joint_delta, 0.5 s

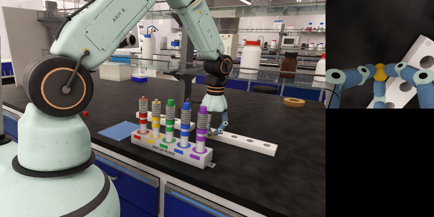R joints 20 32 103 5 37 -22, 454 -168 867, 1 0 -100, 100 -2 1, 14, tips 0 -14 145, 14 8 145, -13 7 145. Torso joints 260. Base. Camera -284 -437 1205, 79 53 -31, 56 -83 2

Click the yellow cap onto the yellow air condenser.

R476336570486593540486t500513493i483490489m517490490
